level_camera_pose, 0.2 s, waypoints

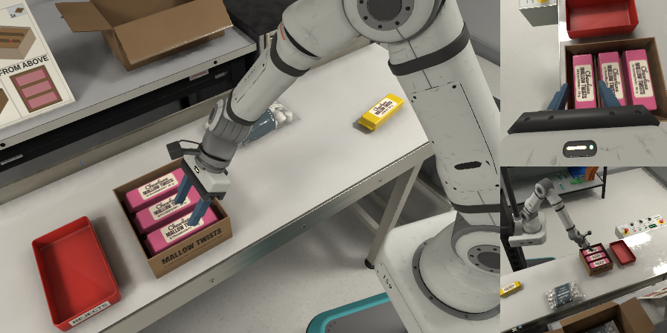R -166 660 461, -48 82 -31, -53 0 85, 57. Base. Camera 784, -4 75 66, 100 5 0
R458665365452582469447500585057 B500500500

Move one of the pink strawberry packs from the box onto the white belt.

R458666365452582469447501585057
